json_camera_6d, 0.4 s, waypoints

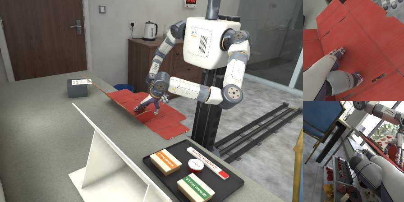R 62 34 1437, 9 100 0, 32 -3 -95, 40, tips 52 93 68, 27 143 97, 4 153 102, -18 145 97, -40 123 85. L 8 83 1099, 8 97 25, 63 15 -76, 77, tips 32 -61 113, 27 -147 93, 4 -160 94, -18 -144 98, -40 -123 85. Base. Camera 1366, 6 -90 -44
{"right": {"position": [0.062, 0.034, 1.437], "rotation": [0.943, -0.089, 0.321, 0.320, -0.027, -0.947], "gripper": 0.040, "thumb": [0.052, 0.093, 0.068], "index": [0.027, 0.143, 0.097], "middle": [0.004, 0.153, 0.102], "ring": [-0.018, 0.145, 0.097], "little": [-0.040, 0.123, 0.085]}, "left": {"position": [0.008, 0.083, 1.099], "rotation": [0.774, -0.217, 0.595, 0.628, 0.146, -0.764], "gripper": 0.077, "thumb": [0.032, -0.061, 0.113], "index": [0.027, -0.147, 0.093], "middle": [0.004, -0.160, 0.094], "ring": [-0.018, -0.144, 0.098], "little": [-0.040, -0.123, 0.085]}, "base": [0.000, 0.000, 0.000]}

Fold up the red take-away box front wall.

{"right": {"position": [0.042, 0.045, 1.391], "rotation": [0.992, 0.006, 0.125, 0.125, -0.041, -0.991], "gripper": 0.041, "thumb": [0.051, 0.093, 0.067], "index": [0.027, 0.143, 0.096], "middle": [0.005, 0.153, 0.102], "ring": [-0.018, 0.145, 0.097], "little": [-0.040, 0.123, 0.085]}, "left": {"position": [0.012, 0.099, 1.102], "rotation": [0.767, -0.238, 0.596, 0.628, 0.094, -0.772], "gripper": 0.062, "thumb": [0.032, -0.060, 0.114], "index": [0.027, -0.148, 0.092], "middle": [0.003, -0.149, 0.106], "ring": [-0.017, -0.135, 0.107], "little": [-0.040, -0.123, 0.085]}, "base": [0.000, 0.000, 0.000]}
